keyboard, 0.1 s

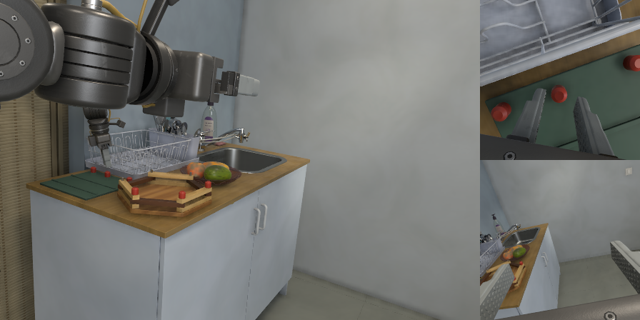R -38 23 511, 42 9 90, 91 0 -42, 110. L -467 398 1403, 18 98 10, 48 0 -88, 33. Base. Camera 1311, 2 24 97, 100 -9 0

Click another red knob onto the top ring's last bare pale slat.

L> f3
